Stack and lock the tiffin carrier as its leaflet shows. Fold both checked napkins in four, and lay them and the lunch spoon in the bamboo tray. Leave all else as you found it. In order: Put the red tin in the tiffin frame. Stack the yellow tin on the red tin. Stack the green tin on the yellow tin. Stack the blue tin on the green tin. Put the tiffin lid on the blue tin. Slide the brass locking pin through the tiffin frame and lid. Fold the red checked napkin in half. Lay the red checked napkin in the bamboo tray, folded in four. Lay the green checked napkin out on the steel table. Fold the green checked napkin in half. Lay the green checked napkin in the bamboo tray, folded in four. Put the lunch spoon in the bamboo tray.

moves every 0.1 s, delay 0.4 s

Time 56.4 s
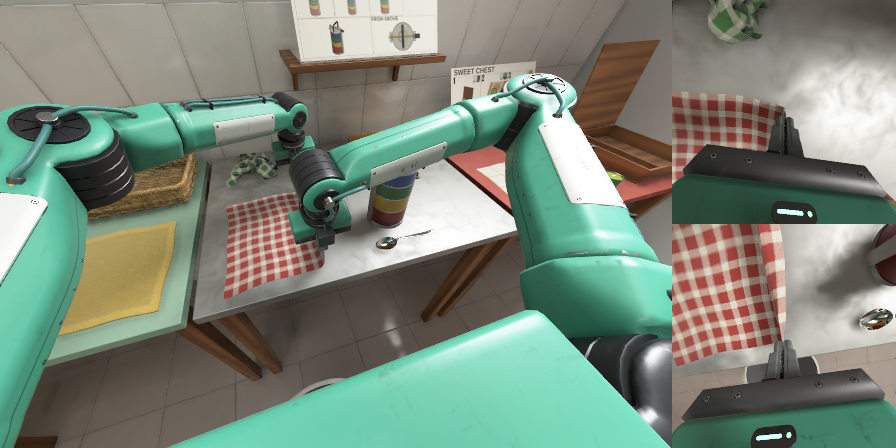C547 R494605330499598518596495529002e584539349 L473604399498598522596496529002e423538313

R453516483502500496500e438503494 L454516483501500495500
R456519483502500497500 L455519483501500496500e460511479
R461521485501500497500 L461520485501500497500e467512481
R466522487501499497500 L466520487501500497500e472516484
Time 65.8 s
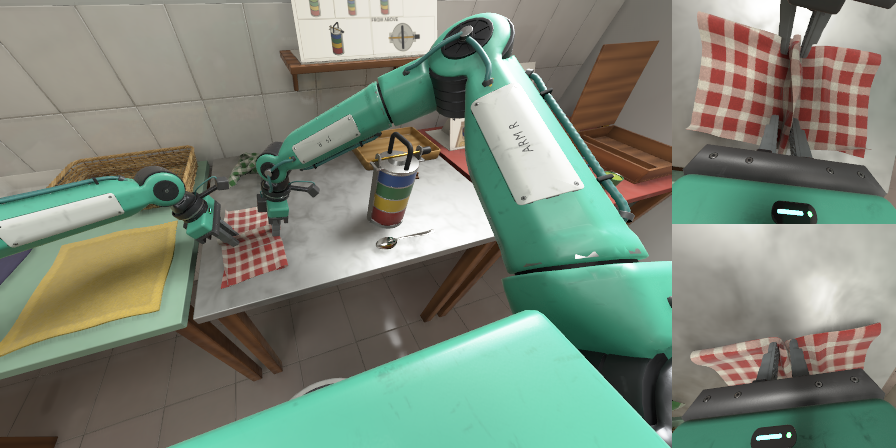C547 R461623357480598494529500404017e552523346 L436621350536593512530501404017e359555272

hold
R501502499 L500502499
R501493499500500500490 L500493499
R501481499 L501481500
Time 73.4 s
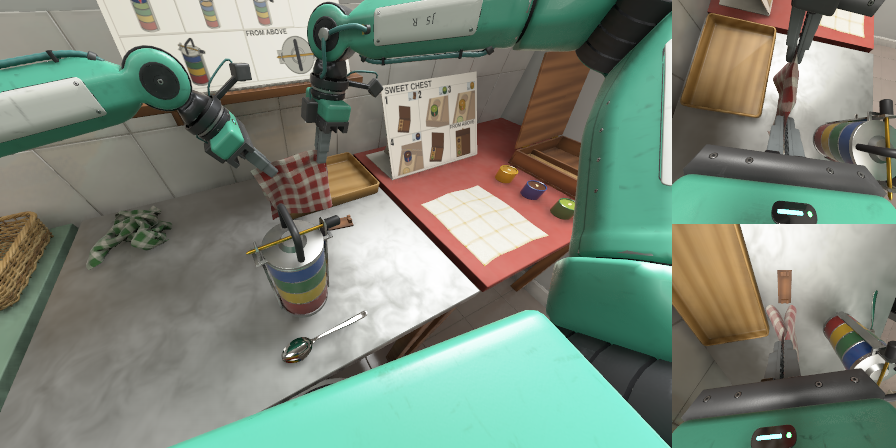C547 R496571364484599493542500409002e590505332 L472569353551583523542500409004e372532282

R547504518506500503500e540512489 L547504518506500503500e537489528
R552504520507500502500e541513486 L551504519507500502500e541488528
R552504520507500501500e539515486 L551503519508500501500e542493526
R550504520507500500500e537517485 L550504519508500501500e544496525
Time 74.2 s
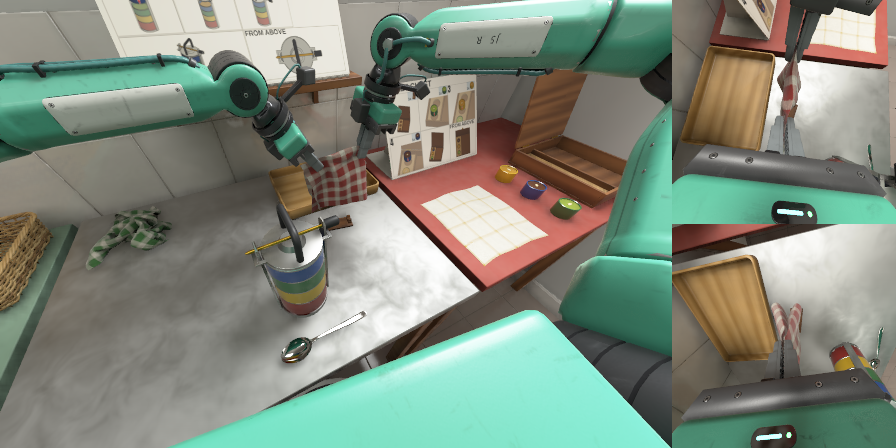C547 R522573374480598505542513410002e613513325 L498572363547582533541512410004e392527297

R488535533514501504500e494513512 L487536531515500503500e503517507
R481533536512501503500e484509518 L480535535512501502500e500522507
R480530538510501502500e477507522 L480531538509501502500e500525508
R481526539508501501500e473507524 L481527538507501501500e501527508
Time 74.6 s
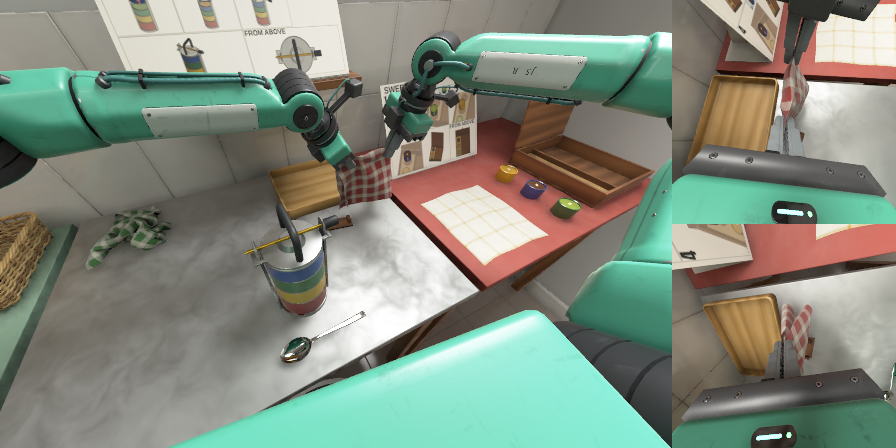C547 R538580384477595519541527413002e626524320 L515578373544578545540527413004e408526305

R481523538506501501500e470507524 L481524537506501500500e502527508
R481519537 L481521536e504527507
R481517536 L481518536e507527507
R481516534 L481516535e509527507
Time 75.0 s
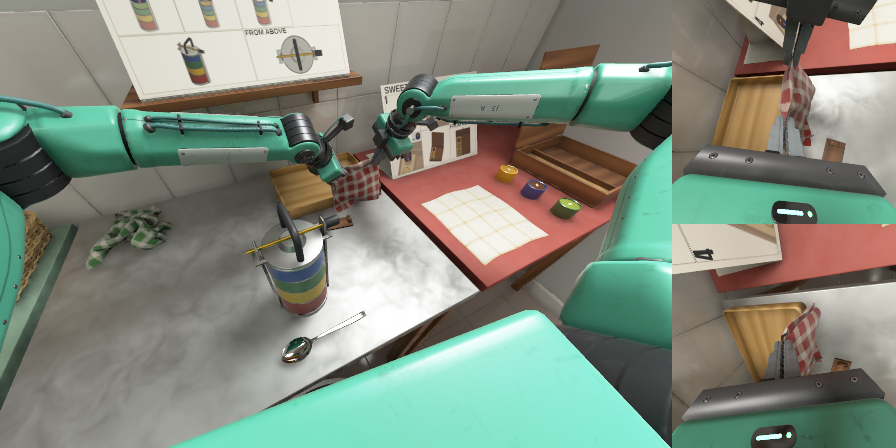C547 R532595400474590536538544418002e621528327 L509593389542570557538544418004e409534308

R482515532500500500500 L483516532
R485514529499500499500 L485515528499499499500
R487514525498500499500 L487514525498499499500
R488513522498500499500 L489513523497500499500
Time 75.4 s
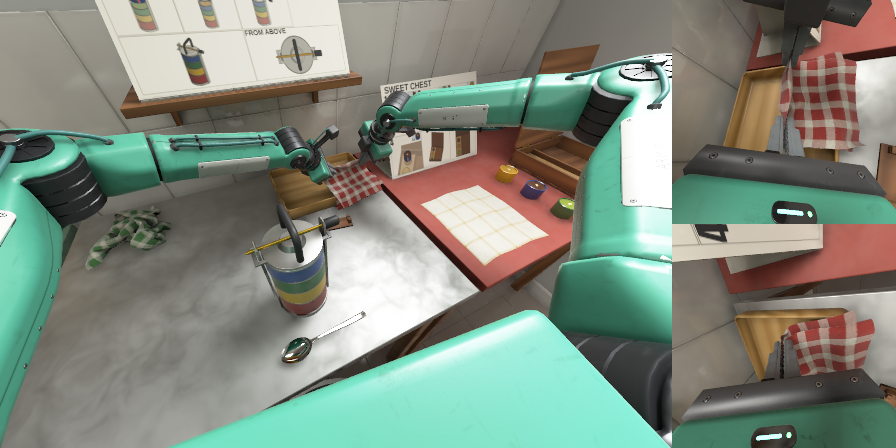C547 R525605417474588540537548420002e608532337 L502603406543567560537548420004e411545311

R489512520498500498517 L489512520497500498516
R492507514498500499500 L492507513
R494500508499500500517 L494500508500500500512
R495492509502501501500 L495492509502500501500
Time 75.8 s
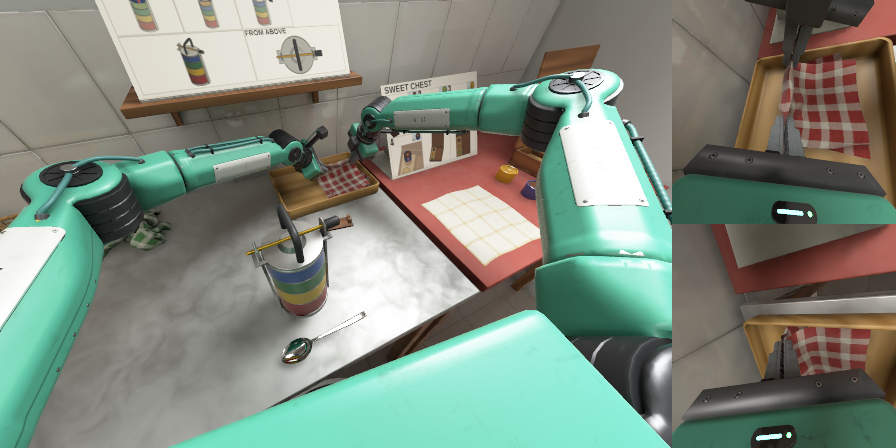C547 R519612431475589538538545419002e595538345 L495611419543568559538545419004e416557313

R494487510506501502500 L494487510505499502500
R497480505511500504500 L497480504510499505500e497485499
R502473494514500506500 L502473493513500506500e486471496
R512472474508500504500 L511473473e481465494
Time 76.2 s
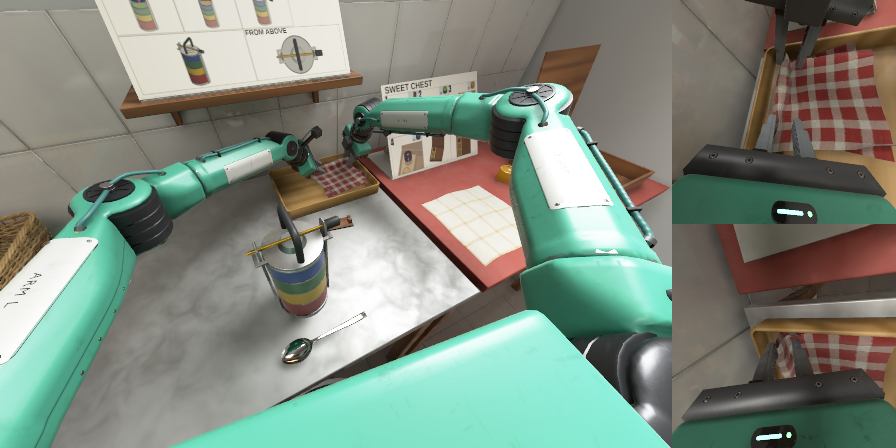C547 R516616437476591535538542418023e587543348 L492615426545569556538542418024e422565314

R519476457500500500504 L519477456500500500504e482466493
R522481449495500498500e534480480 L522481449495500498500e484469491
R523483447493500497500e532483479 L523483447493500497500e487474492
R523483446492500496500 L524483446492500496500e490476492
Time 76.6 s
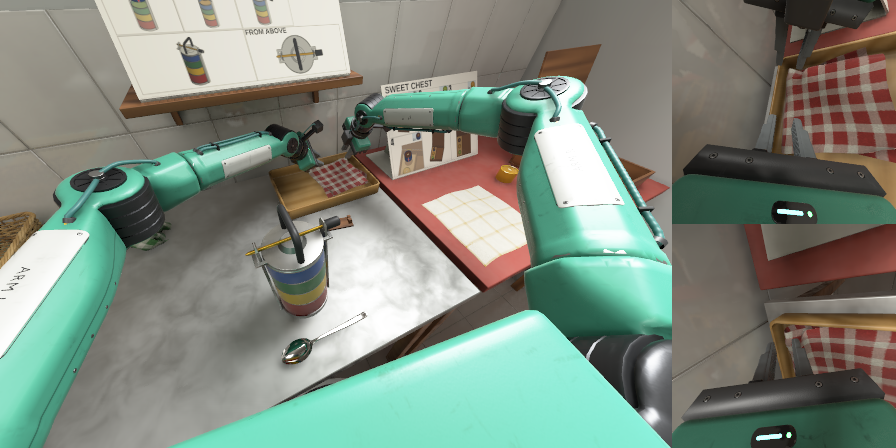C547 R515609440471583548535555424023e591539346 L491607428540564565536555424024e419557313

R523484448492500496500e532501481 L523483449492500496500
R519487459493500497500e526508486 L518486459494500497500
R513492472495500498503 L512491472496501498503
R505496485497499498500 L506496486
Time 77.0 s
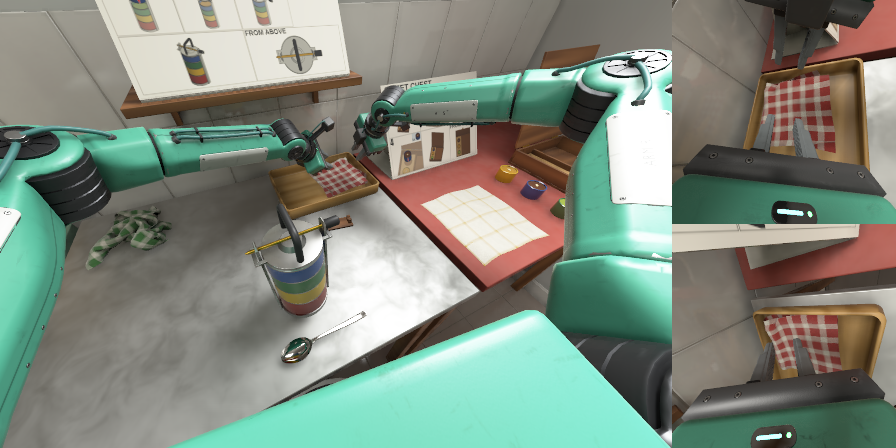C547 R523599420472585545536552423027e608529337 L500598408541566563537551422028e411542310

L501498495499500500500
hold
hold
hold
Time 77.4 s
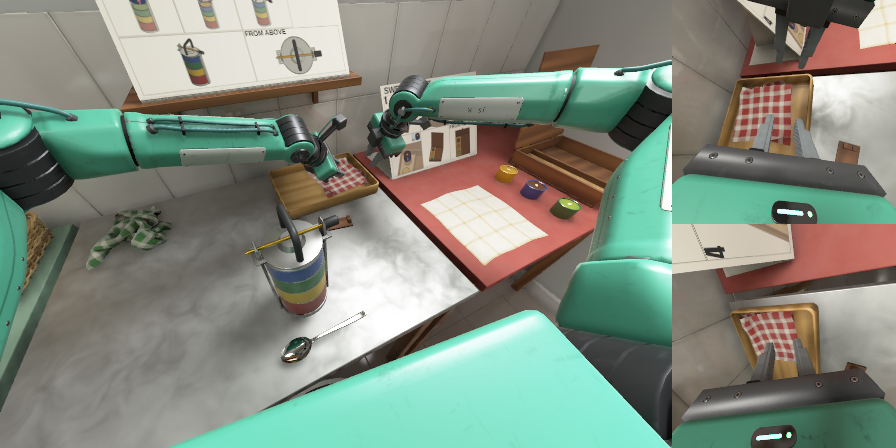C547 R531594403476590537538544418029e620530329 L508593391544569557539543418031e408534308

hold
hold
hold
hold
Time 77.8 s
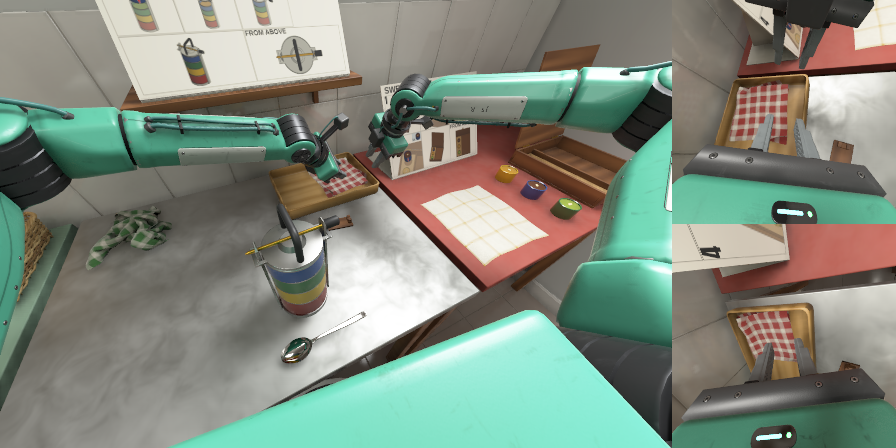C547 R532594401476590535539542418030e620530329 L508592390544570557539542418031e409533307

R499498498
hold
hold
R499499499
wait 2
B498505502
B495514506
B492524511
B489533515
B486542519
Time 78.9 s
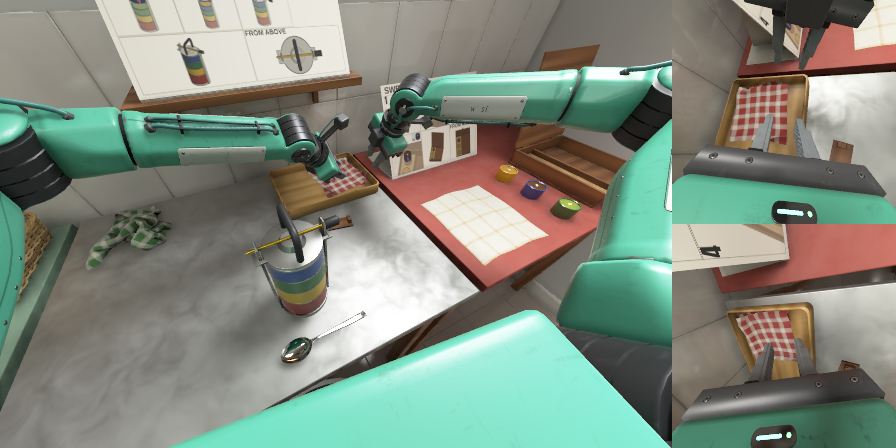C547 R532594401476590535539542418030e620530329 L508592390544570557539542418031e409533307

B484549522
B482553524
B480557526
B479561528
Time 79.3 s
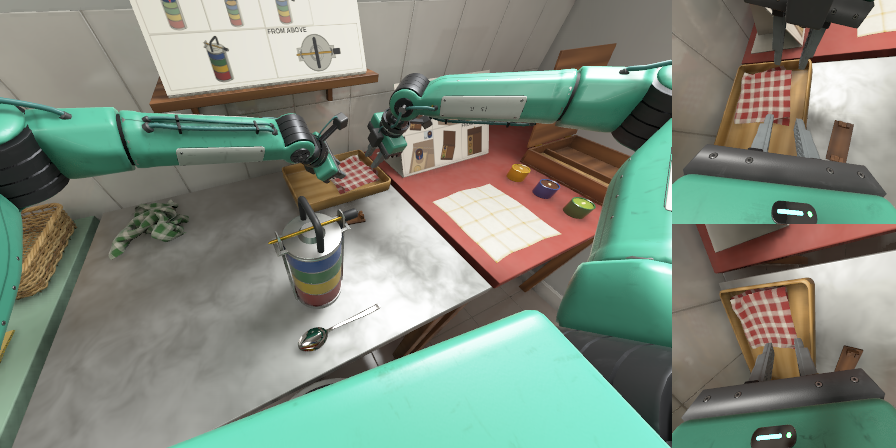C547 R531594401476590535539542418030e619529328 L508592390544570557539542418031e408533307

B478562528
B478561528
B479560528
B480558527
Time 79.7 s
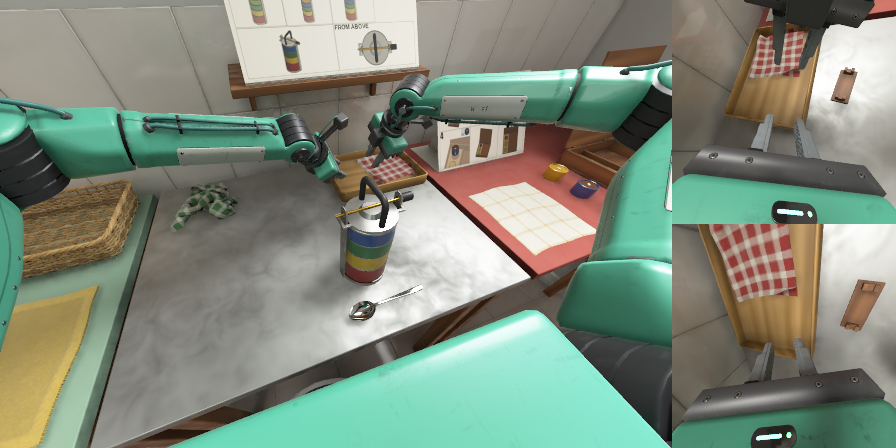C547 R531594401476591535539542418030e620530328 L508592390544570557539542418031e408533307

B482551523
B484546521
B487538518
B490530514
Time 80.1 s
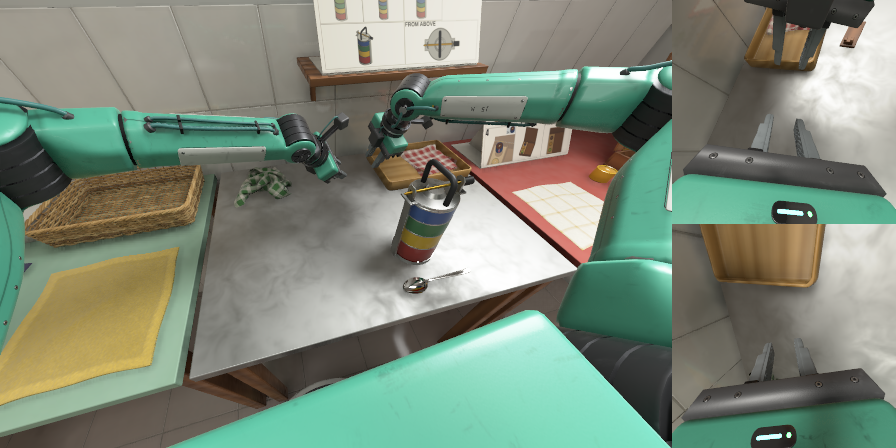C547 R532594401476590535539542418030e616530328 L508592390544569557539542418031e405533304

B494520509
B497510505
hold
hold
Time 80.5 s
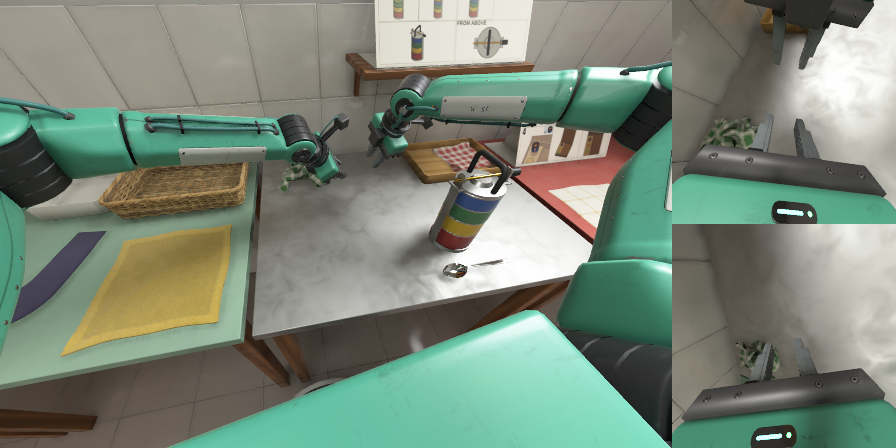C547 R532594402477591535539542418030e618530329 L509592390545569557539542418031e407534306

hold
hold
hold
hold
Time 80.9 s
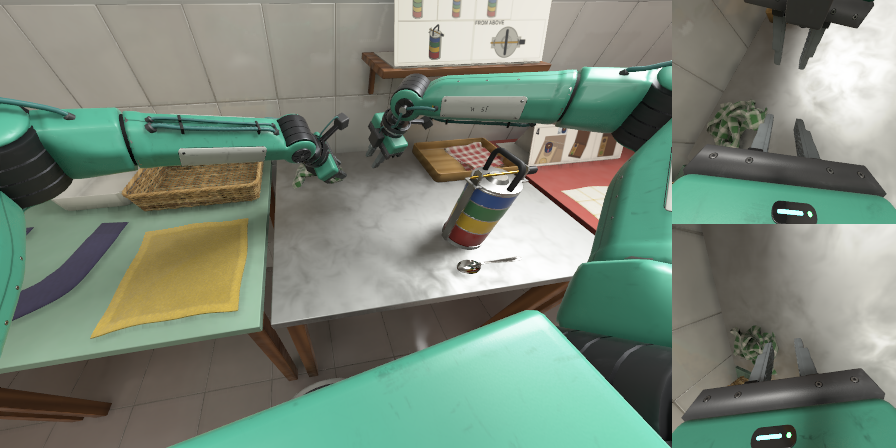C547 R532594402477591535539542418030e620530329 L509592390545569557539542418031e409534308

hold
hold
L491501502496496500500
R498499499500499499500 L480503506492491501500
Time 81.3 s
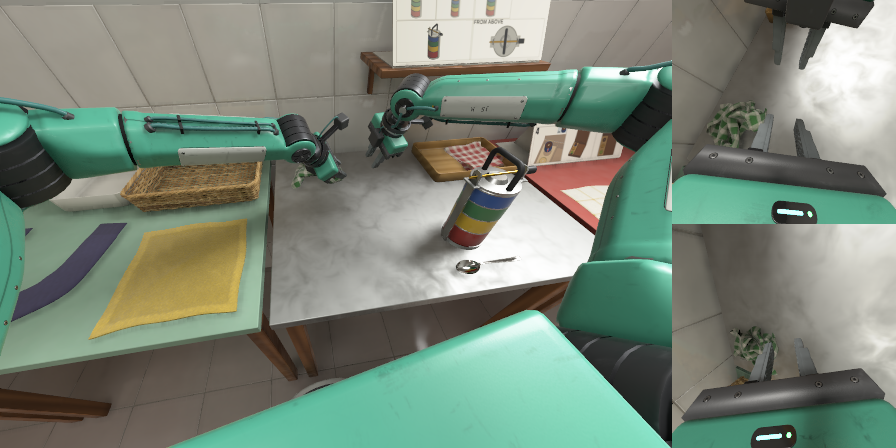C547 R532594401476590535539542418030e620530329 L508592390544570557539542418031e409533307

R491500504500495496500 L465506513486485501500
R482501510500490491503 L454509517481480501503
R470503518501482484500 L447510519478478502500e505506503
R460504525501475479500 L446510519477477502500
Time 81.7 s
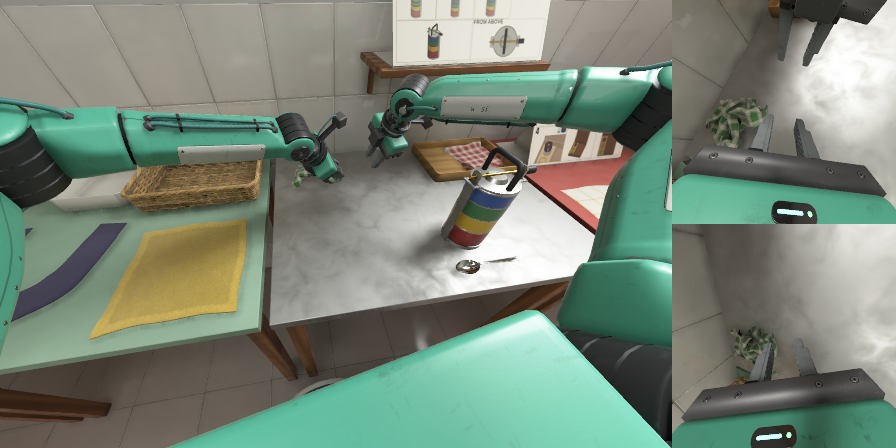C547 R532594401476590535539542418030e620530329 L507593390543571556541540418031e408534307

R458504530502471478500 L449510517478477502500
R459505534504467478500 L454512516480478502500
R462506539507462480500 L468516513486484502500
R467506543509460484500e447516515 L484521509492492501500
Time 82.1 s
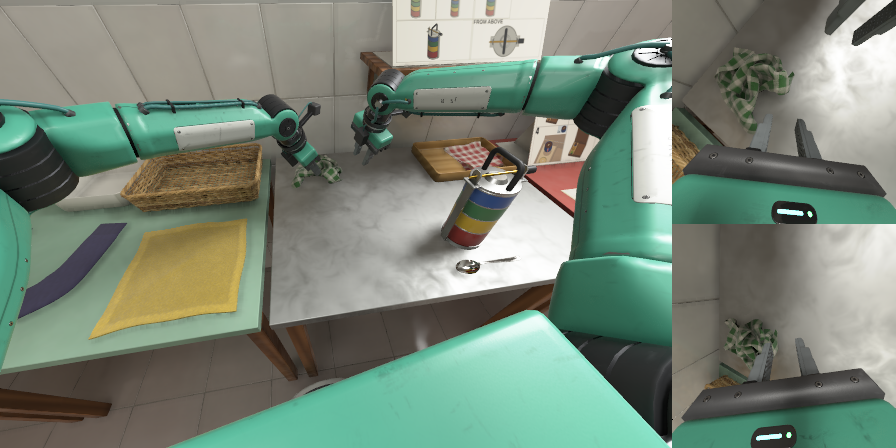C547 R522595408486594532562533429033e608527336 L485597399525588542565517426034e409535308

R473507544508465488500 L495521505496496501500
R479508541507473491500 L500517503
R487509532505484495500 L501509501
R495506523503493498500 L500502499
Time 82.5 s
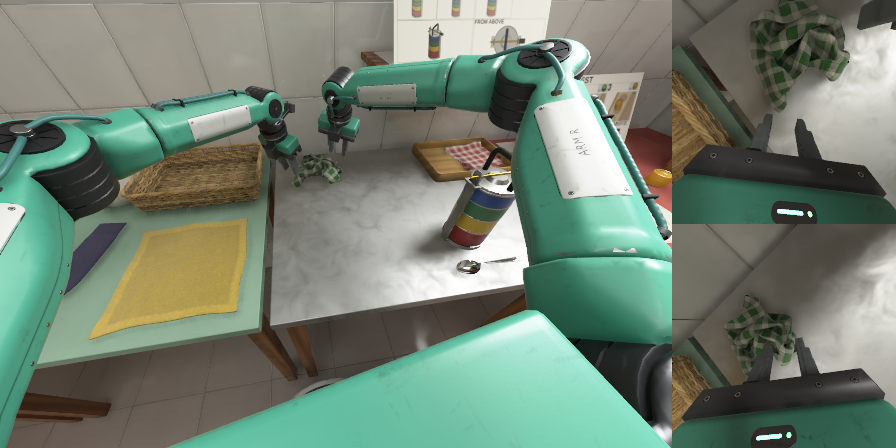C547 R505598424498594534596511474033e580529346 L469604406514597522583501444034e416542311

R499502512
hold
hold
hold
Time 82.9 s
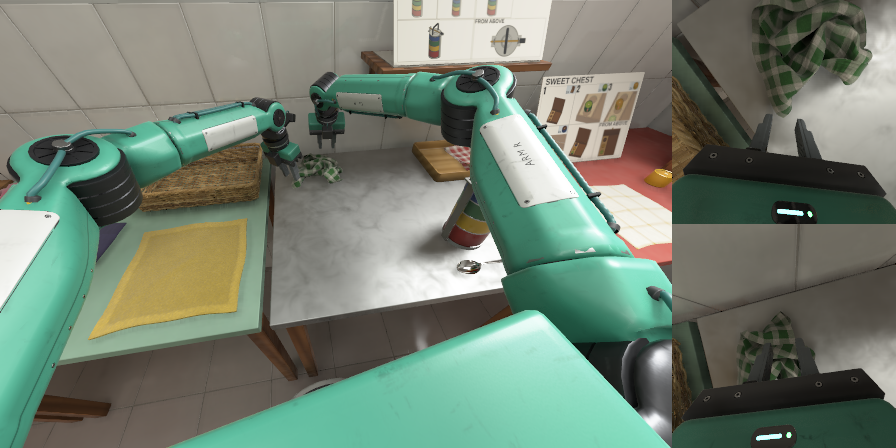C547 R497603441496592540600500509033e563537350 L469611408513597520584500446034e420547313

hold
hold
hold
L499498498
Le504499501
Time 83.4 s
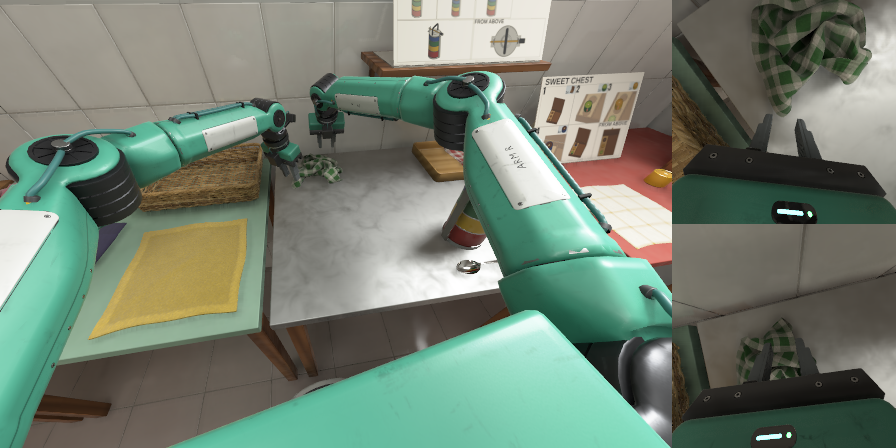C547 R497603443496591541600500510033e561539351 L469611408513597520584500446034e420547313

hold
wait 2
R502499494499508502500
R505498489499518505503
R509498483499529508500
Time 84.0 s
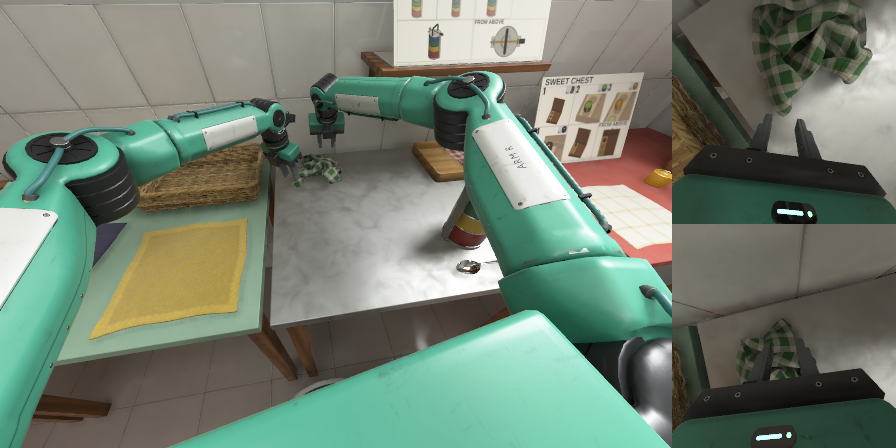C547 R497603443496591541600500510033e561539351 L469611407513597520584500446034e420546313

R513499477498538510500
R514499474497542511500e508488496
R513498474497543512500 L499499499
R512499473497543512500
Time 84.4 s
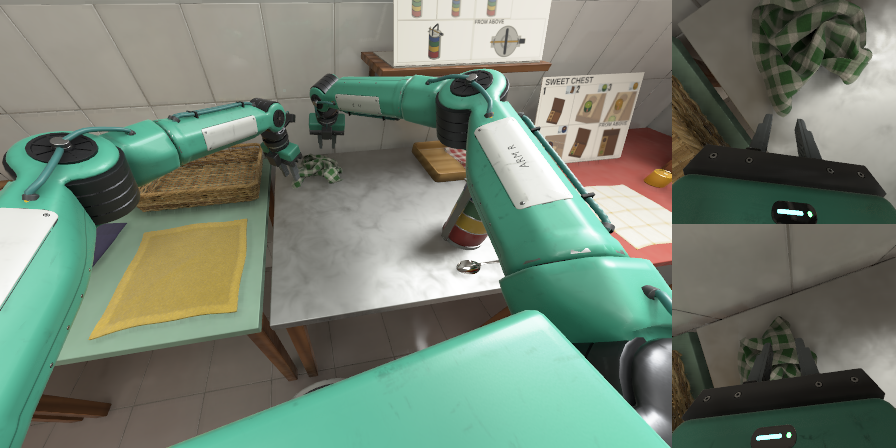C547 R498604441497592540600503501033e562538351 L469611407513597520584500446034e420546313

R512501474496543512500
R512503477494543512500
R509507480491541511500e502504501
R507512484488538510500e498510503
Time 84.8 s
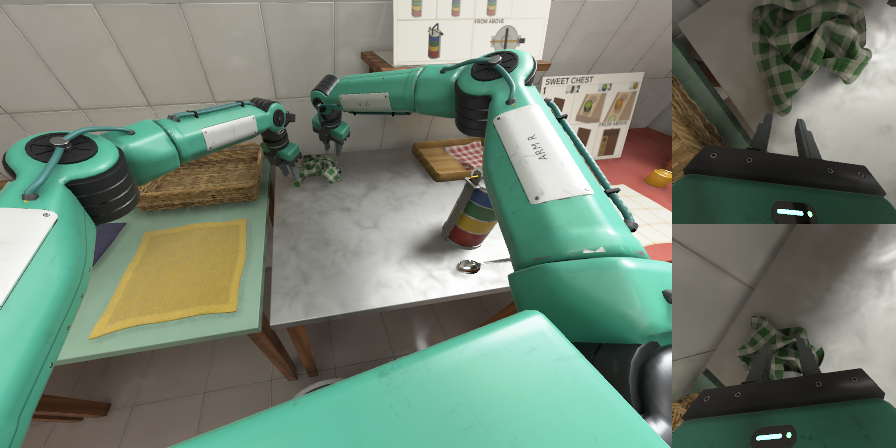C547 R504603431506593536578518440036e568532349 L469610408513597520584500446034e420546313

R504516488487533509500
R502519492487521505500
R500518496489508501500
R499511498494502499500
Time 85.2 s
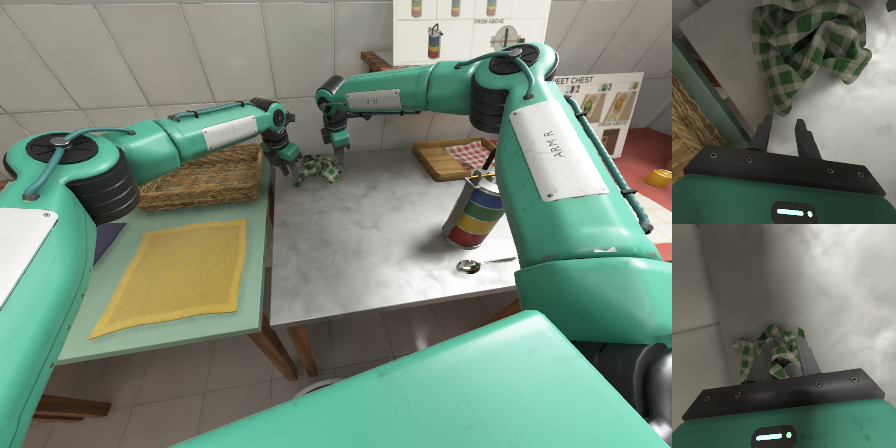C547 R509605421509597522521519404036e572530348 L469610408513597520584500446034e420546313

R499503498
hold
hold
R500506499 L501505502
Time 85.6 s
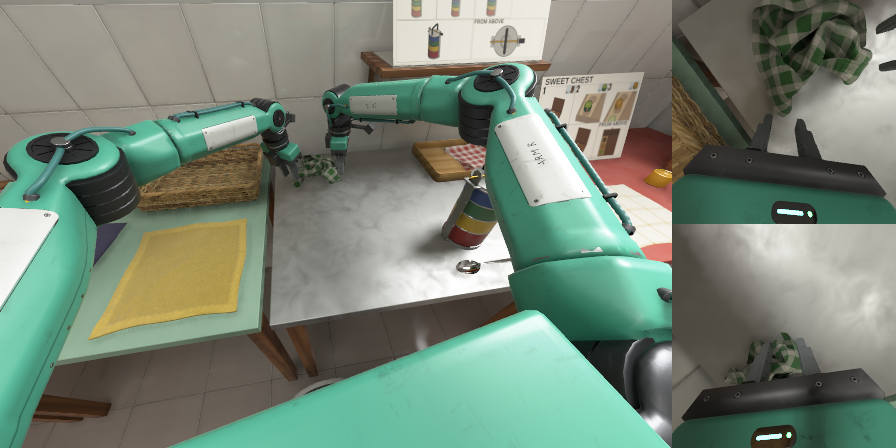C547 R510612418505600502488503401036e570538350 L468611408513597520584500446034e420546313

R499514498 L502511504
R500516498 L503516505
R500514498 L503517504
R500508498 L502515502
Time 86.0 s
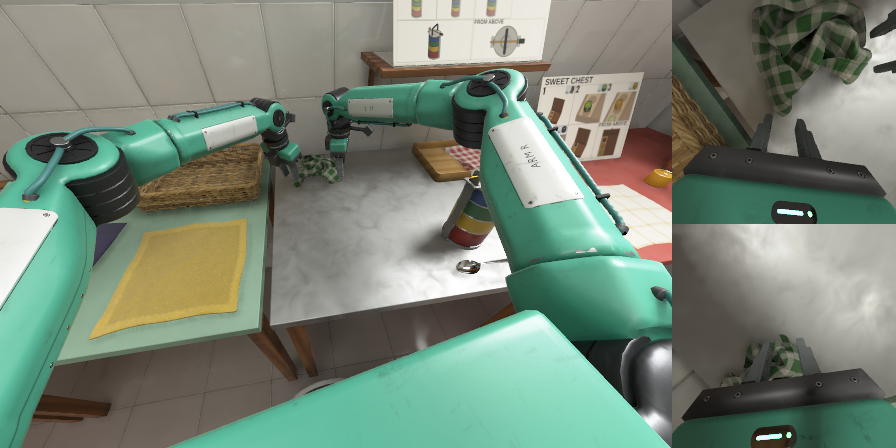C547 R510614417505600499487500401036e569539351 L469610408513597520584500446034e420546313

L502512501
L500506500
hold
hold
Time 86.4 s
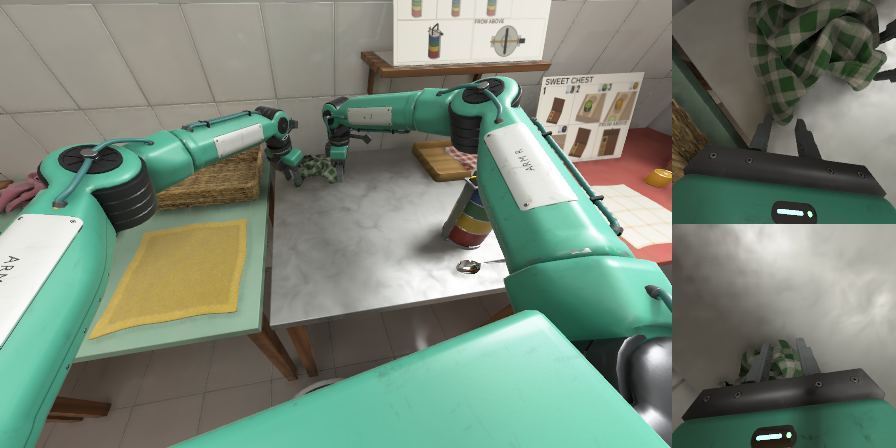C547 R510621417506600499487500401036e569542351 L470617410513597520584500446034e424552314

hold
R499499498501500500500 L500500498
R499501498 L500501498
R500502498 L499502499501501499500
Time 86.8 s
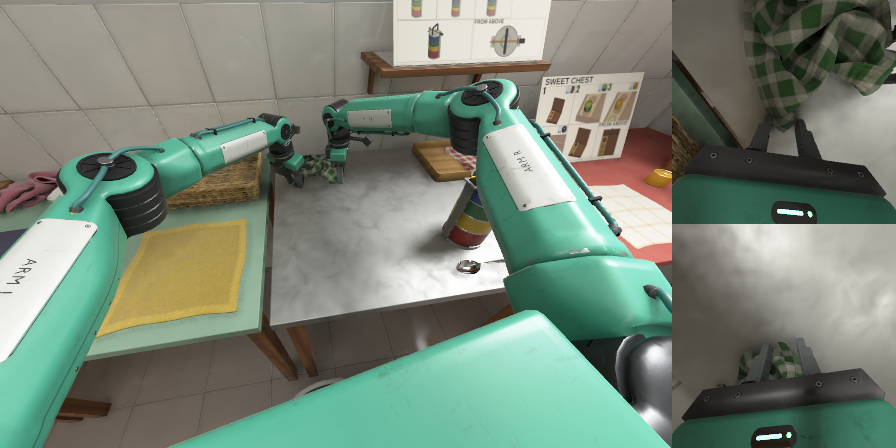C547 R510622417506600499487500401036e569542351 L470621411513597520584500446034e425554315

R500502498500500501500 L499502499
R499502499 L500502499
R500502499 L500502499
R500501499500500500487 L500502499500500500489
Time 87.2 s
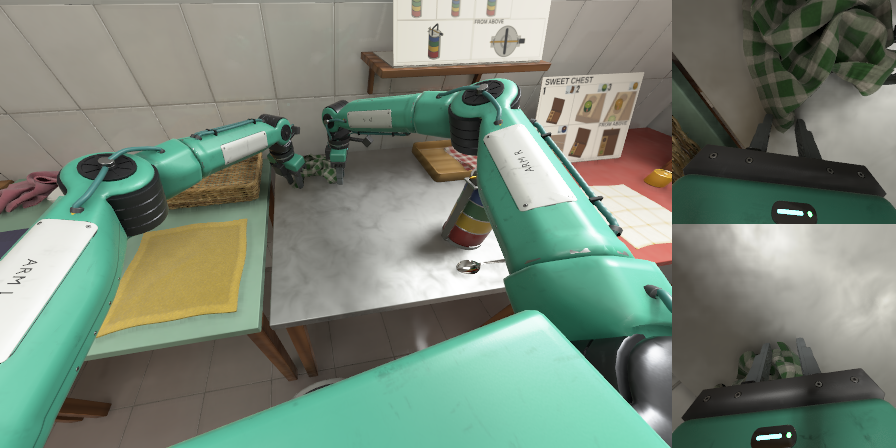C547 R510622417505600500487501401036e569542351 L470621411513597520584500446034e425554315

R499500499 L499503498
R498500499500500499475 L499503498500500500490
R499501499 L499502499500500500490
L499502499500500500492
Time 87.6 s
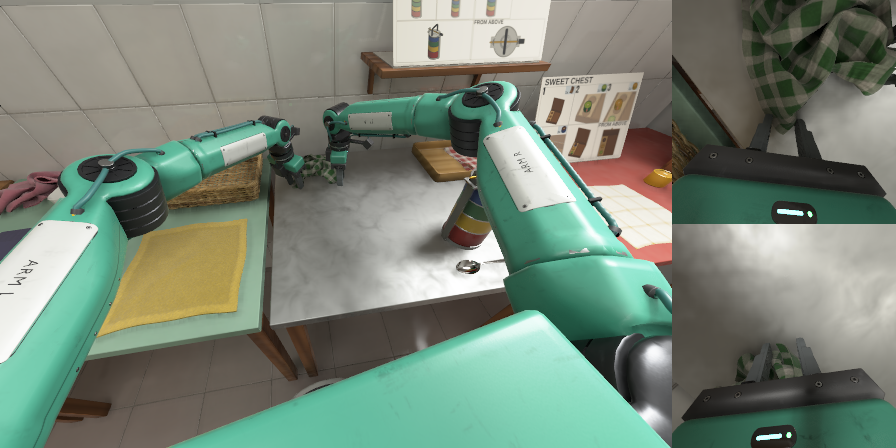C547 R510624417504600500487500401035e569543352 L470622411514597521584500446034e425555315

R500502499 L499503498500500500493
hold
R500502499500500500500 L499502499499500500495
hold
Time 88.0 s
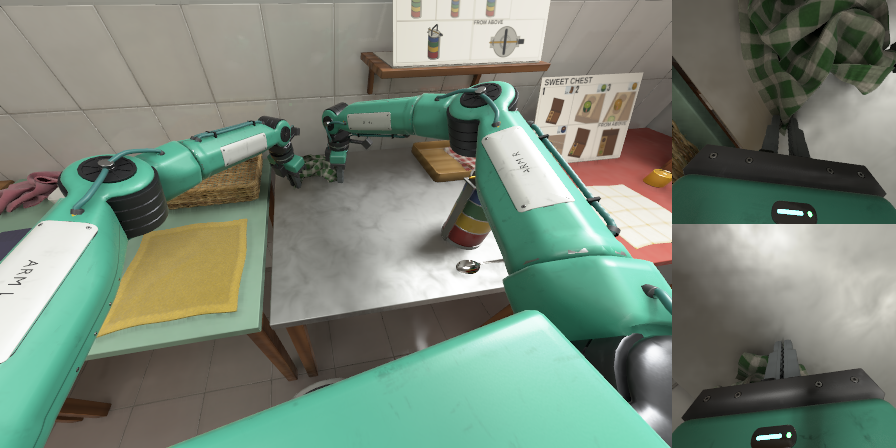C547 R509624417505600500487501401002e569543352 L470622411514597521584500446008e425555315

R501503499
hold
hold
hold
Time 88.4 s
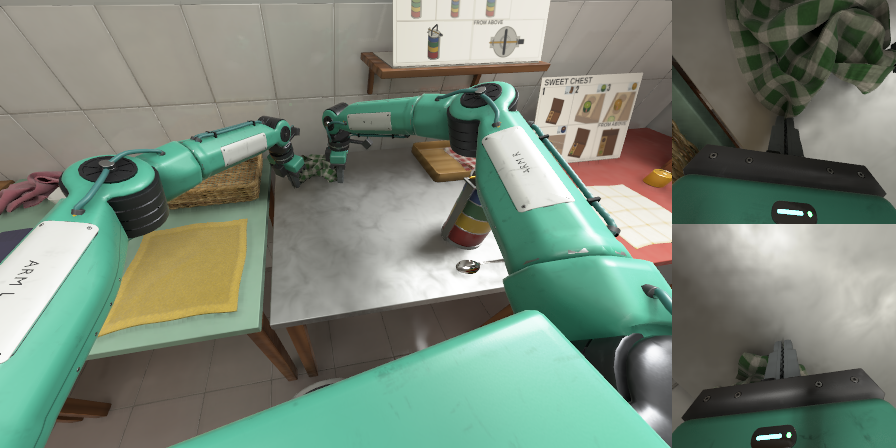C547 R509624417505600500487501401002e569543352 L470622411514597521584499446002e425556315

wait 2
R501493499 L499492499500500501500
R502481499501499499500 L498480499501501501500
R502466500502499499500 L497465497501503502500
R503455499502498499500 L496455495501504502500
R504452499502498499500 L496451496501504502500e502477497
R504452499502498498500 L496451496501505502500e504475497
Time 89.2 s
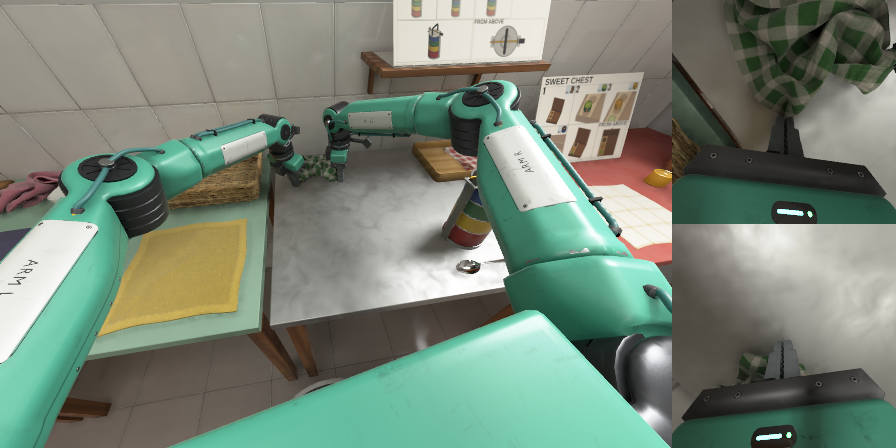C547 R510622417505600500487500401002e569543351 L470620411513597521584500446002e425555315

R504452499503497498500 L496450495502506503500e503475497
R504449498504496498500 L496448494502507504500e502477494
R506446497505495497500 L495445492503510504500e501475494
R507445496506495496500 L495444490504512505500e500473493
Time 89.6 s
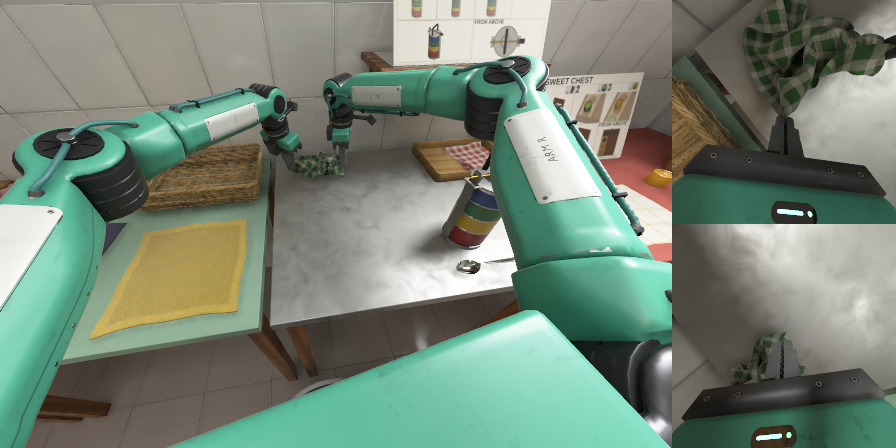C547 R511606417506600503490504401002e572534349 L469603411512597521581503441002e423545314

R507444495506494497500 L495443490504512505500e501474492
R506445494506494497500 L496445489504512505500e503476492
R508446493507494496500 L496446486504512506500e499475489
R509449489508493496500 L497451481505513506500e493476487
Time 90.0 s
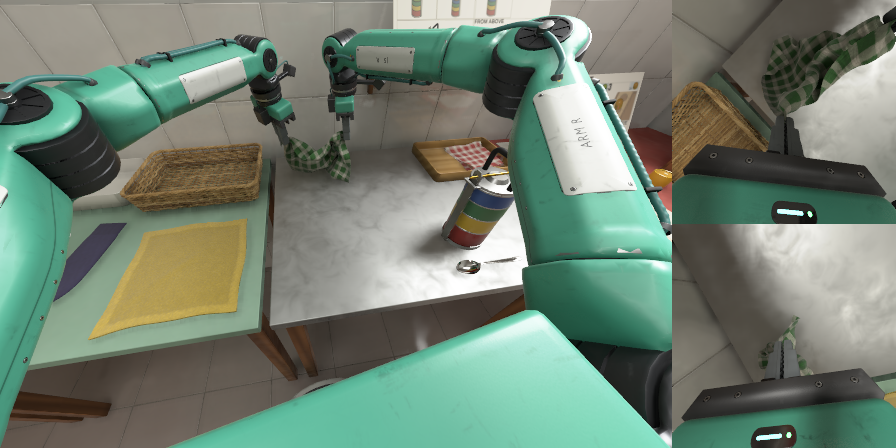C547 R514581417510599510497511401002e574523345 L467578408509597524571511431002e422533311

R512452483508493497500 L498455474506514505500e484474484
R514457477508493497500 L499460468506514505500
R516461472508492497500 L500463463506515505500
R516467470508492497500e529483477 L500469461506515505500
